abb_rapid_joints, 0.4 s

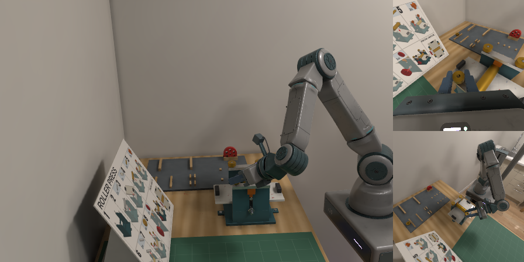R joints 29 30 68 121 92 -86 133, 538 32 164, 52 -66 -54, -79 -62 0, 26. Torso joints 401. Base. Camera 790 1139 753, -11 -93 -35, -99 14 -4
MoveAbsJ [28.7,30.4,68.4,121.3,92.2,-86.0,132.9], vmax, fine, tool0;
g_MoveTo 26.3;
Set_torso [400.9];
Set_base [0.0,0.0,0.0];

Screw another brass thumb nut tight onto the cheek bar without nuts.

MoveAbsJ [29.1,30.3,68.6,121.2,92.5,-85.6,132.7], vmax, fine, tool0;
g_MoveTo 37.3;
